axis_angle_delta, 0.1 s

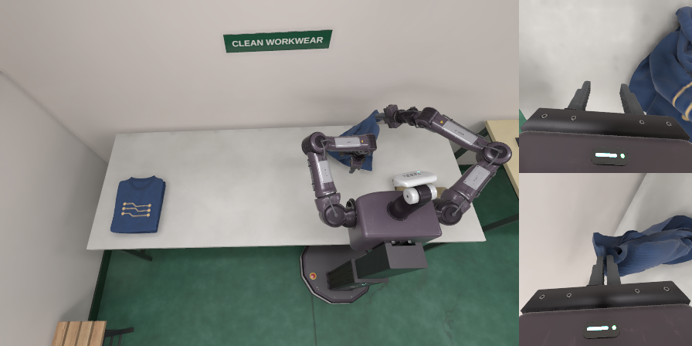R 644 -115 349, 58 41 -71, -58 -41 -71, 4. L 430 18 182, 0 0 -100, 99 -17 0, 51. Base. Camera -258 484 1554, 44 3 -90, -1 -100 -4

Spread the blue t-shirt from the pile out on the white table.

right position: 0.0 1.1 -0.1; rotation: 0.47 0.34 -0.81 0.1; gripper: 0.0
left position: 0.1 0.0 0.0; rotation: -0.96 0.04 0.27 0.1
base: 0.1 -1.0 0.0
